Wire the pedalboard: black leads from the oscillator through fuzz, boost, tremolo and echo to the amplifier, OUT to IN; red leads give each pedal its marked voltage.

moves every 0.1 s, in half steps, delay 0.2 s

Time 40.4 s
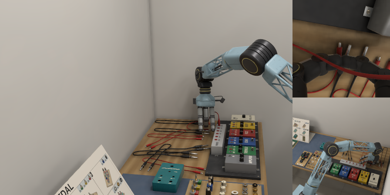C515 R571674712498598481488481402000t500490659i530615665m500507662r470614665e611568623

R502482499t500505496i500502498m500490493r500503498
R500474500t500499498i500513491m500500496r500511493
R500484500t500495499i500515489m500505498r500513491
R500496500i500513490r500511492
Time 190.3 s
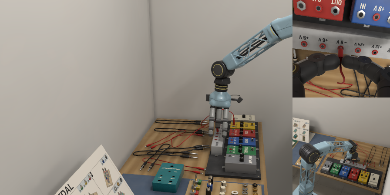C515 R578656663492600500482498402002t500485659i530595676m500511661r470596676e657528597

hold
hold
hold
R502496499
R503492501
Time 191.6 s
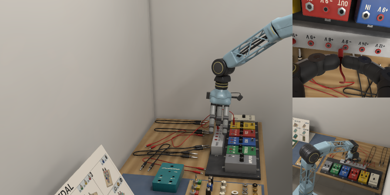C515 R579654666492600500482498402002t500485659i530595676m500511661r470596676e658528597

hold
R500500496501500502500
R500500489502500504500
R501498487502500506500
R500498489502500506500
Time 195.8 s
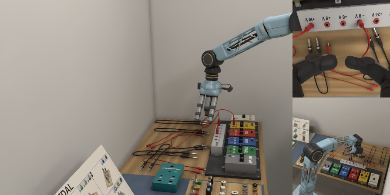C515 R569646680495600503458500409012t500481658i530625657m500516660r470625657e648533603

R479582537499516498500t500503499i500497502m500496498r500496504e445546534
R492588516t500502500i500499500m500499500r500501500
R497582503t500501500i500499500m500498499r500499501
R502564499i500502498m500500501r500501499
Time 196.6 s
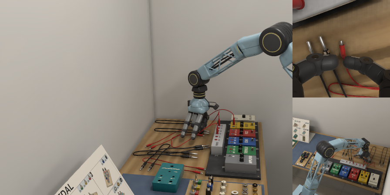C515 R561673694501600501440502420006t500483657i530624657m500513660r470622660e628550617

Rr500503497
Rr500503497
Rm500501500r500503497
Rr500503497
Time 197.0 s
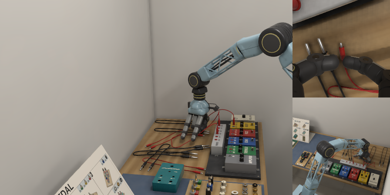C515 R561674693501600501440502420005t500484657i530625657m500513660r470621661e628550617

Rr500503497
Rr500503497
Rr500507494
hold
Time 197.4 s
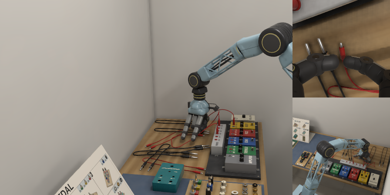C515 R561674693501600501440501420006t500484657i530625657m500513660r470618663e628550617

hold
hold
hold
hold
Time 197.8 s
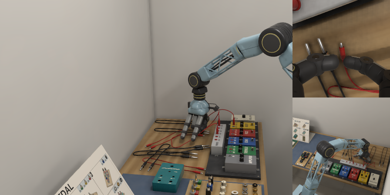C515 R561674693501600501440501420006t500484657i530625657m500514660r470623658e628550617

R502502499502502499500
R505506496502504499500
R506508493
R506508493501504502500
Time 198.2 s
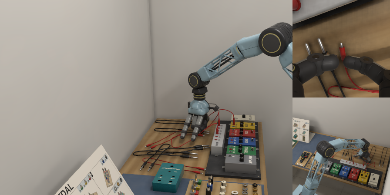C515 R561674693502600501439502420006t500484657i530625657m500514660r470624658e628550617

R506508493503504501500
R505508496
R502510499
R500512500
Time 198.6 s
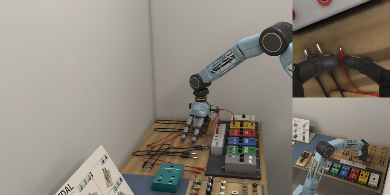C515 R563676692501600502437503422006t500484657i530625657m500514660r470624658e628549616

R498512501
R500512500
R501512502
R500498500t500500501
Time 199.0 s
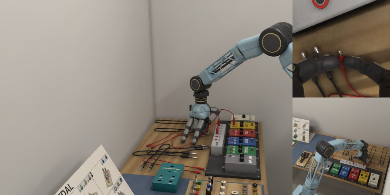C515 R563678692501600503437503422006t500484657i530625657m500514660r470624658e627550616

hold
hold
hold
hold
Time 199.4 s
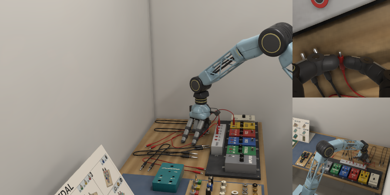C515 R563679692501600503437503422006t500484658i530625657m500514660r470624658e627550616

hold
hold
Rt500503500m500497500
Rt500505500m500495500
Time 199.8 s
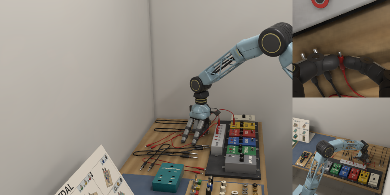C515 R563679692501600503437503422006t500484658i530625657m500514660r470624658e627550616

R501498502
Rt500503498i500499501m500495497r500499500
Rt500505497i500495504m500492496r500496503
Rt500505496i500492507m500491495r500493506
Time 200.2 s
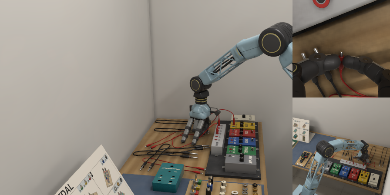C515 R563678692501600503437503422002t500487659i530625657m500512661r470624658e627550616

Rt500505497i500492506m500492496r500493506
Ri500492506m500491495r500493506
R500502500t500506496i500492506m500490494r500492506
Rt500507496i500492506m500488494
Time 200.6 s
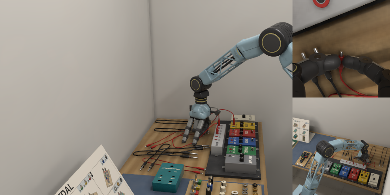C515 R563678692501600502437502422002t500486659i530619662m500512661r470617664e628550616

R501502502t500508495i500492506m500488493r500493505
R503498503i500492505m500487493
R503498501t500509494i500492505m500486492r500495503
Ri500492505r500497502
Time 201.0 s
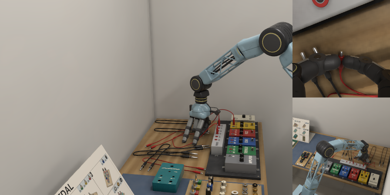C515 R562678692500600502437501422002t500486659i530614665m500512661r470613667e628549616

Ri500492505m500485491
Ri500492505
hold
R498504496503502497500i500492505r500499500
R490506482503506497500
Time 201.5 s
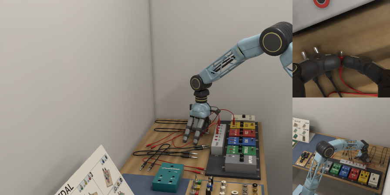C515 R563677692500600502437501422002t500486659i530609669m500512661r470609670e628549616

R485510474502506495500i500492505
R484516472504506494500i500494503
R486522478i500498501m500486492r500504498
Rt500504496i500510494m500492495r500511493
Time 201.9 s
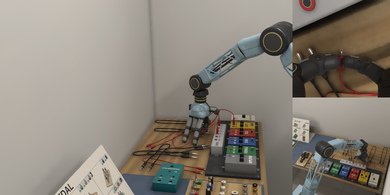C515 R561676689501600500435501424002t500486659i530601674m500512661r470603674e628549615

R494522490t500499498i500524485m500499498r500518487
R494522490t500497499i500520488m500502499r500518486
Ri500512491m500503500
R502504499i500508493r500508493
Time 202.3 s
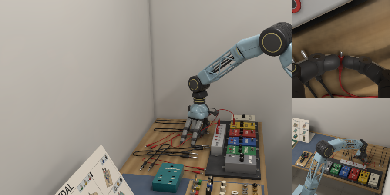C515 R560678686501600499434500425003t500485658i530613667m500512660r470615666e627549615

Ri500510491
R499502498i500511490r500501499
R496494500i500507494
R493482503i500500501
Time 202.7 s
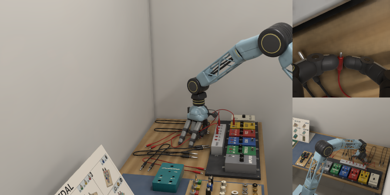C515 R560679686502600502434503425007t500484658i530625657m500514660r470625657e626550614

R486478508496490502500i500496504
R478480516488468507500
R482488518485462511500i500498502
R491494510
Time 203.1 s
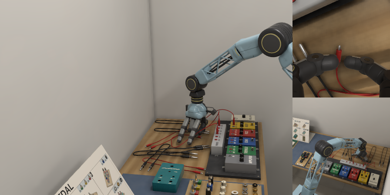C515 R557675687502600501439501421007t500484658i530626655m500514660r470624657e626550614

R496498500497494503500
hold
hold
hold
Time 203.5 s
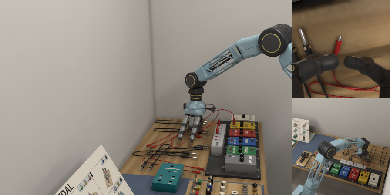C515 R555674689497600495451494413008t500484658i530625656m500514660r470624657e628551620

hold
hold
hold
hold
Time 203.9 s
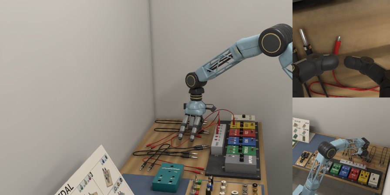C515 R555674689497600495451494413008t500484658i530625657m500514660r470624657e629551620

hold
hold
R501502502502502499500t500502500m500498500
R503504503503510497500t500502499i500498501m500496498r500499501
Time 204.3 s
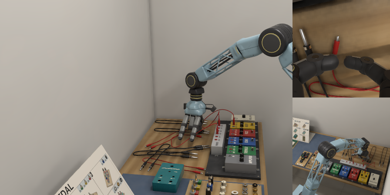C515 R555674689497600495451494413008t500484658i530625657m500514660r470624657e629551620

R503506503507518495500t500501500i500499500m500498500r500500499
R504508505508522494500t500502499i500499501m500496498r500499501
R504508505509522496500t500500501i500502499m500501501r500501499
R504508505507518497500
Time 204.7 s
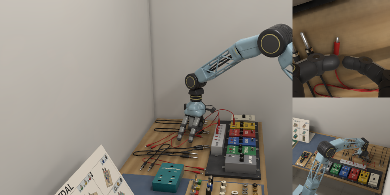C515 R556675690500600498443498418004t500485657i530623658m500512659r470623658e627551619

R503508501504510498500
R502510499
R503512501
R500500500
